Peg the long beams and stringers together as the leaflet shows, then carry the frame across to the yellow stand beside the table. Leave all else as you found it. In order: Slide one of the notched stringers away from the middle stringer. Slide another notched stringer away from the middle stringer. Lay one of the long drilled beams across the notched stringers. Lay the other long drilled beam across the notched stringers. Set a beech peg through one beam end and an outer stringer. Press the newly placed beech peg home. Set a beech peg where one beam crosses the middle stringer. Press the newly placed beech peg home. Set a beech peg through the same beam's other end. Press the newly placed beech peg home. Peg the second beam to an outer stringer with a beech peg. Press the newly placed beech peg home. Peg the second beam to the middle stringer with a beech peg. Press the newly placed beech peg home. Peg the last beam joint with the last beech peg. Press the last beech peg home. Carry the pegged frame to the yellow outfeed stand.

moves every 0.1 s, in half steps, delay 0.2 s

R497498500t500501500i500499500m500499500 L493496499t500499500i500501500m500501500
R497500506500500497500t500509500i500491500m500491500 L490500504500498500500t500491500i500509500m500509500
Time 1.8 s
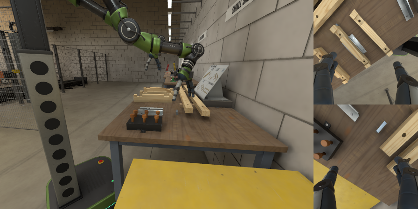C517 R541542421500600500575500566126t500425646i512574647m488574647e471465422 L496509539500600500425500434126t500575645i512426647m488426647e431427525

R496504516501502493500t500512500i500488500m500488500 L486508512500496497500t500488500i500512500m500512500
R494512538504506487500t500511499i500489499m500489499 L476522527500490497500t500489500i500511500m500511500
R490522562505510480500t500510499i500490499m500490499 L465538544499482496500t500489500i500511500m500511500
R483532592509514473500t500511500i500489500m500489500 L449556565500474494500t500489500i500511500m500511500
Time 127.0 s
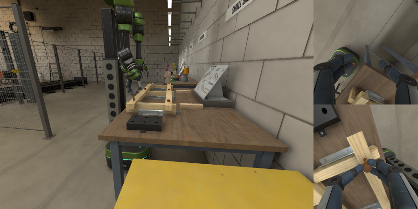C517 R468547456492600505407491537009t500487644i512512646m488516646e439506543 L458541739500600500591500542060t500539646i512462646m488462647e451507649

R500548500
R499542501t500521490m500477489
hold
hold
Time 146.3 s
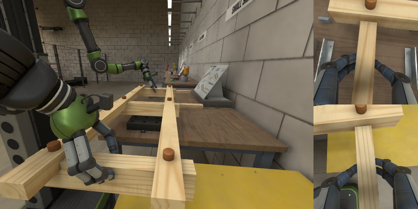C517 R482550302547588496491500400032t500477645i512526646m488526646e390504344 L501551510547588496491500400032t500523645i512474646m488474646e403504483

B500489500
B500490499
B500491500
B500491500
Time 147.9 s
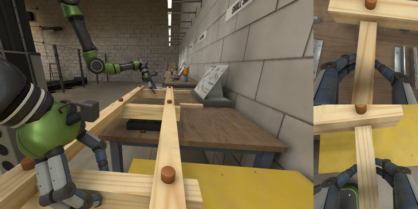C517 R481550291547588496491500400032t500477645i512526646m488526646e389504334 L500551499547588496491500400032t500523645i512474646m488474646e402504472

B500496500
B500496500
B500495500
B500495500
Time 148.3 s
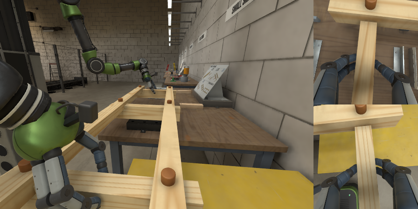C517 R481550290547588496491500400032t500477645i512526646m488526646e389504333 L500550498547588496491500400032t500523645i512474646m488474646e402504471

B500495500
B500495500
B500495500
B500496500
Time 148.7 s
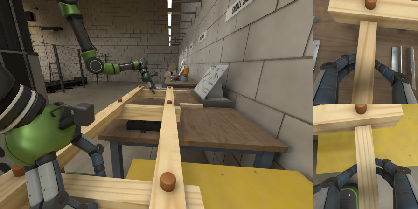C517 R480550288547588496491500400032t500477645i512526646m488526646e388504330 L500551496547588496491500400032t500523645i512474646m488474646e402504469

hold
B500498500
hold
B501495500
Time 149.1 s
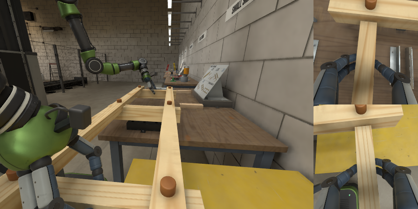C517 R480550286547588496491500400032t500477645i512526646m488526646e388504329 L499550494547588496491500400032t500523645i512474646m488474646e402504468

B501487500
B502475500
B503464500
B504454500
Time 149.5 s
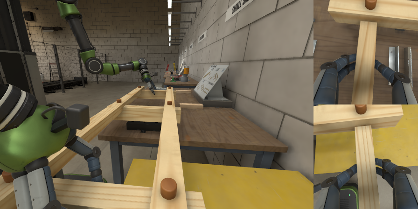C517 R480550283547588495491499400032t500477645i512526646m488526646e388504324 L499551491546588496491499400032t500523645i512474646m488474646e402504463

B504447500
B504441500
B504436500
B505433500
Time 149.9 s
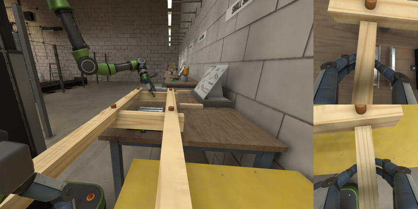C517 R480550259547588496491500400032t500477645i512526646m488526646e388504303 L499550468547588496491500400032t500523645i512474646m488474646e401504441

B505432500
B505433500
B505436500
B505441500
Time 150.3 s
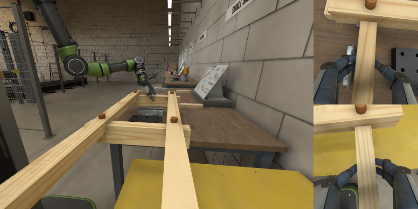C517 R480550232547588496491500400032t500477645i512526646m488526646e388504275 L499551440547588496491500400032t500523645i512474646m488474646e401504413

B504447500
B503455500
B503464500
B502475500
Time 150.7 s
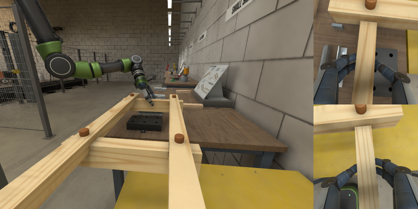C517 R480550208547588496491500400032t500477645i512526646m488526646e387504252 L499550416546588496491500400032t500523645i512474646m488474646e401504390

B501486500
B501493500
B503488500
B506475501
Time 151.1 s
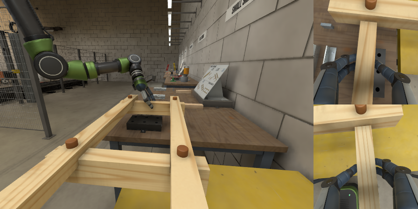C517 R479550201547588496491500400032t500477645i512526646m488526646e387504245 L498550409547588496491500400032t500523645i512474646m488474646e401504383

B509461501
B511450500
Lt500476490i500524492 B513442500
B514439500
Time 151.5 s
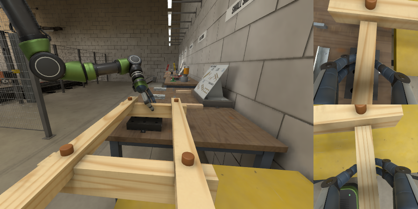C517 R482550188547588495491499400032t500477645i512526646m488526646e390504230 L500551396547588496491500400032t500523645i512474646m488474646e403504369

B514440501
B512446501
B510455501
B508466500
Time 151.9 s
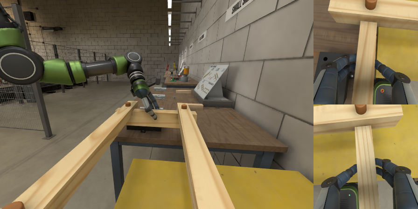C517 R486551161547588496491500400032t500477645i512526646m488526646e393504205 L504550370546588497492500400032t500523645i512475646m488474646e406504344

B505479500
B503490500
B505488500
B510475500
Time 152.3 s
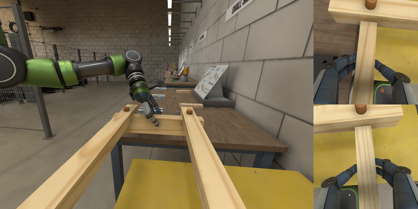C517 R487551151547588496491500400032t500477645i512526646m488526646e395504195 L505550359547588497492500400032t500523645i512475646m488474646e408504333

B516460500
B519451500
B520449500
B517455500
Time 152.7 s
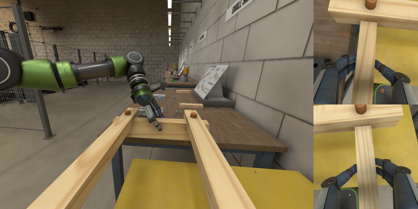C517 R491550139547588495491499400032t500477645i512526646m488526646e400504180 L510551347547588496492500400032t500523645i512474646m488474646e412504319

B512468500
B506485500
B506492500
B512485500
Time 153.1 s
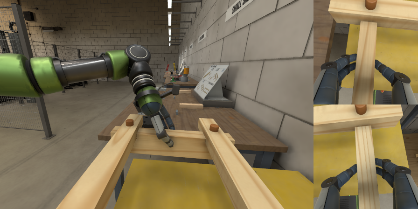C517 R496551121547588497491501400032t500477645i512526646m488526646e403504166 L514550329546589497492501400032t500524645i512475646m488475646e416504304

B521472500
B526465500
B524468499
B516478499
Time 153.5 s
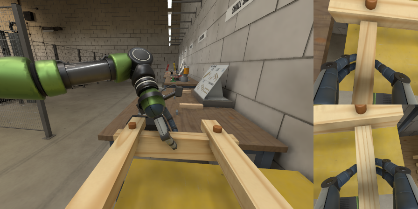C517 R502549115547588495492499400032t500477645i512526646m488526646e410504155 L520551323547588496492499400032t500524645i512475646m488475646e423504294

Rt500524491i500476491m500478492
hold
hold
hold
